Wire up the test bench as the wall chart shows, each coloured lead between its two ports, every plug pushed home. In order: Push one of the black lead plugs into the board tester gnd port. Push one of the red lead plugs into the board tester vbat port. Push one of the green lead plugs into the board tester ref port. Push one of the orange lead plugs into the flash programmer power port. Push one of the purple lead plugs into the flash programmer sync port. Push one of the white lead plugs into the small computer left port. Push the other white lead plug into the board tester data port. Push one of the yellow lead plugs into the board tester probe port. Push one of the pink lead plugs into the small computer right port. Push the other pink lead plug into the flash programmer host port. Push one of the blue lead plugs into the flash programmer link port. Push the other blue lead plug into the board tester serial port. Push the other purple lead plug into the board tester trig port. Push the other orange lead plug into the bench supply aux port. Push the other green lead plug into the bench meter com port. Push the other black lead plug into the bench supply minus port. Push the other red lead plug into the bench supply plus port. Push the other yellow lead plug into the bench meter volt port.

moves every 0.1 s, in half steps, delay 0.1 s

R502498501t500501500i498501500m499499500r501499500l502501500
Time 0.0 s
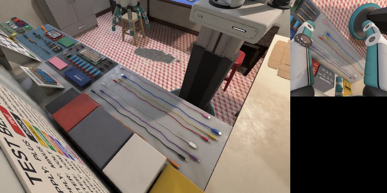C554 R479583426500600500569500428158t500410647i585472647m553573647r447573647l415472647e558455429

Rt500503500i495502501m497496501r503496501l505502501
Rt500526507i484505505m490487505r510487505l516505505
Rt500526506i484505504m490486504r510486504l516505504
Rt500526506i484505504m490486504r510486504l516505504
Rt500527502i484505503m490486503r510486503l516505503
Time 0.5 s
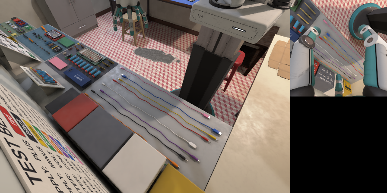C554 R479582426500600500569500428134t500430652i573476650m545563650r455563650l427476650e558455429

Rt500522500i484505501m490486501r510486501l516505501
Ri484505501m490486501r510486501l516505501
Rt500509498i484505500m490487500r510486500l516505500
Rt500509497i484505499m492489500r510486499l513504500
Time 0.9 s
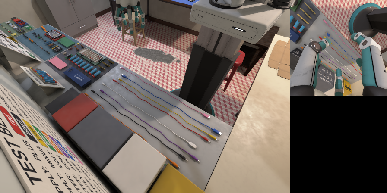C554 R479582426500600500569500428090t500457653i555482652m534547652r466547652l445482652e558455429

Rt500510496i484505498m493490500r510487498l512504500
Rt500509495i486505497m493490499r510487497l512504499
Rt500507496i489504497m493490499r509487496l511504499
Ri492503497m493490499r509487495l511504499
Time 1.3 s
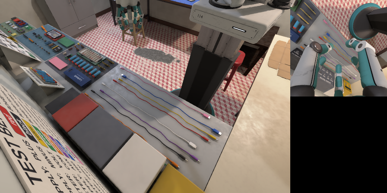C554 R479582426500600500569500428059t500468649i537488651m525534653r478531651l460487653e558455429

Ri494502497m494491499r509487495l511504499
Rm494491498r509488493l511503498
R504498501m493491498r508488493l511503498
Rm493491497r508489492l511504497
